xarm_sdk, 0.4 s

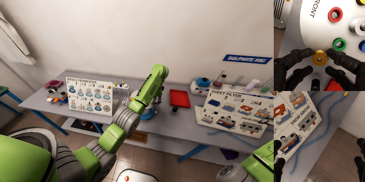R 425 -613 1119, 33 -47 -82, -82 -57 0, 126, tips 18 -74 147, 18 74 147, -18 74 147, -18 -74 147. L 574 -15 1023, 0 0 -100, 93 38 0, 23, tips 18 19 146, 18 -19 146, -18 -19 147, -18 19 146. Base. Camera 113 15 1568, 69 15 -70, 21 -98 0
right.set_servo_cartesian([424.6, -612.8, 1118.8, -179.9, -34.9, -55.1])
right.set_gripper_position(850)
right.move_thumb(18.4, -73.9, 146.7)
right.move_index(18.4, 73.7, 146.7)
right.move_middle(-18.4, 73.7, 146.7)
right.move_ring(-18.4, -73.7, 146.7)
left.set_servo_cartesian([573.7, -14.9, 1023.3, -179.9, 0.0, 112.2])
left.set_gripper_position(152)
left.move_thumb(18.5, 19.3, 146.3)
left.move_index(18.4, -19.3, 146.3)
left.move_middle(-18.4, -19.1, 146.7)
left.move_ring(-18.4, 19.1, 146.3)
base.move(0.0, 0.0, 0.0)

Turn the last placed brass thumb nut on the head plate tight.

right.set_servo_cartesian([424.4, -612.6, 1118.9, -179.9, -35.0, -55.1])
right.move_thumb(18.4, -73.8, 146.7)
right.move_index(18.4, 73.6, 146.7)
right.move_middle(-18.4, 73.6, 146.7)
right.move_ring(-18.4, -73.6, 146.7)
left.set_servo_cartesian([573.7, -14.7, 1006.8, -179.9, 0.0, 113.1])
left.move_thumb(18.5, 19.4, 146.3)
left.move_index(18.4, -19.2, 146.4)
left.move_middle(-18.4, -19.7, 146.4)
left.move_ring(-18.4, 19.2, 146.3)
base.move(0.0, -0.2, 0.0)
